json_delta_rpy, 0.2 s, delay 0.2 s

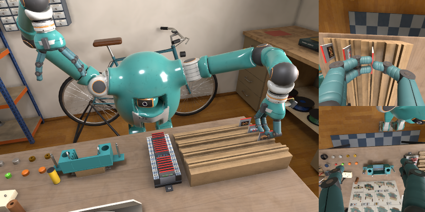R 311 -310 324, 0 0 -100, 0 100 0, 126, tips 0 -75 146, 12 74 147, -12 74 147. L 520 377 87, 0 -1 -100, 100 -1 0, 0, tips 0 9 130, 12 -7 131, -12 -7 132. Base. Camera 1010 -64 598, -83 11 -55, 17 98 -6

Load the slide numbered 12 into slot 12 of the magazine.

{"left": {"position": {"x": -1.1, "y": -10.9, "z": 13.2}, "thumb": {"thumb_x": 0.0, "thumb_y": -1.8, "thumb_z": -0.7}, "index": {"index_x": 0.0, "index_y": 1.7, "index_z": -0.5}, "middle": {"middle_x": 0.0, "middle_y": 1.6, "middle_z": -0.7}}}
